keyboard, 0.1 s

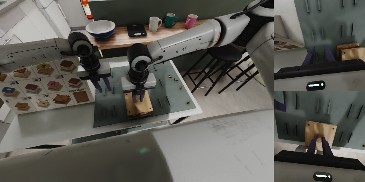R 5 427 220, 0 100 0, 98 0 19, 23. L -181 428 286, 1 100 0, 98 0 18, 38. Base. Head -10 57. Camera 530, 0 84 54, 100 0 0

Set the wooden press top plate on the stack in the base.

R> f2 x6
